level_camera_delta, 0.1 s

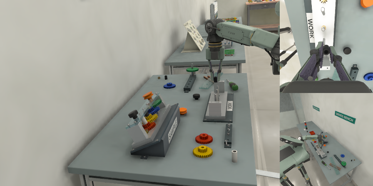R 329 424 1379, -1 100 -1, -95 -1 31, 16. Base. Camera 568, -4 32 95, 99 11 0

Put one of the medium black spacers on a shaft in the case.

R509513501500500498494 B500500500
